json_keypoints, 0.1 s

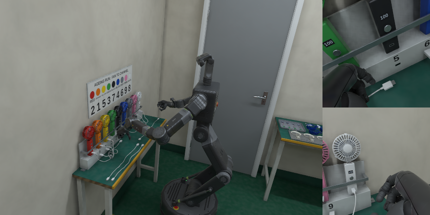R 440 -247 160, 67 33 -67, 67 -66 34, 9, tips 17 29 106, 18 65 108, 6 43 74, -10 40 66, -21 39 59. L 552 231 62, -8 -28 -96, -100 0 8, 54, tips 15 0 124, 15 -95 125, 7 -43 74, -10 -40 66, -21 -40 59. Base. Camera -190 1722 1023, 27 -88 -38, -95 -32 7
{"right": {"points": [359.7, -287.3, 239.7, 429.9, -237.7, 154.6, 449.5, -257.2, 164.5], "thumb": [17.1, 29.5, 106.3], "index": [17.9, 64.6, 107.6], "middle": [5.9, 43.1, 73.7], "ring": [-9.7, 39.9, 65.7], "little": [-21.5, 38.9, 59.4]}, "left": {"points": [560.7, 264.5, 177.2, 514.5, 231.5, 65.1, 588.7, 231.4, 59.3], "thumb": [15.0, 0.1, 123.8], "index": [14.7, -95.4, 125.4], "middle": [6.6, -43.1, 74.4], "ring": [-10.3, -40.0, 66.2], "little": [-21.2, -39.6, 59.4]}, "base": [0.0, 0.0, 0.000]}

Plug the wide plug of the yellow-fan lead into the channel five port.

{"right": {"points": [359.5, -287.2, 239.7, 429.7, -237.6, 154.7, 449.5, -257.2, 164.7], "thumb": [16.8, 29.5, 106.2], "index": [17.6, 64.8, 107.4], "middle": [5.9, 43.4, 73.7], "ring": [-9.7, 39.9, 65.8]}, "left": {"points": [565.2, 265.0, 173.2, 515.4, 232.1, 61.2, 598.2, 232.2, 55.1], "thumb": [15.7, 6.3, 124.5], "index": [14.6, -100.7, 125.0], "middle": [6.6, -43.1, 74.1], "ring": [-10.3, -40.0, 65.7], "little": [-20.8, -39.6, 59.6]}, "base": [0.1, 0.0, 0.000]}
